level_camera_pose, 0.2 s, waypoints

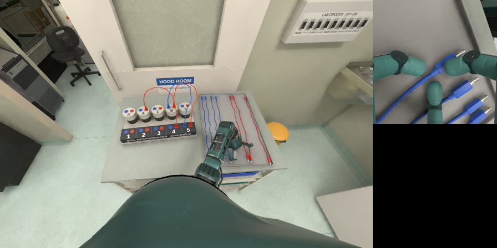R 258 783 325, 2 93 -37, -84 -19 -51, 25, tips 0 -20 136, 18 10 136, -18 10 136. Base. Head -8 54. Camera 1650, 0 81 58, 100 0 0
R565696331502593463416481449025t500500500i500500500m500500500 B500500500 E500500

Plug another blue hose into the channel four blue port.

R565697331502593463416481449016t500505500i496498501m504498500
